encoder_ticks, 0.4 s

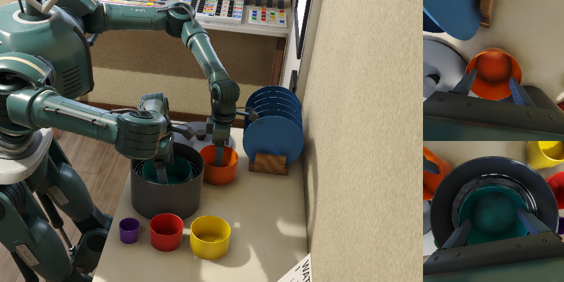R joints 94 23 -111 119 -109 73 -80, 374 -51 94, 20 0 -98, 0 -100 0, 103. L joints 88 22 -107 82 -89 72 -120, 505 92 72, 0 0 -100, 0 -100 0, 72. Torso joints 410. Base. Camera 518 -1336 1081, -2 83 -56, 99 8 8
3115,2312,784,3399,812,2876,1135,103,3053,2301,829,2981,1033,2870,680,72,410,0,0,2048

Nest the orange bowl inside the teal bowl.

3098,2302,756,3385,785,2853,1144,93,3045,2291,805,2967,1034,2843,677,92,411,0,0,2048
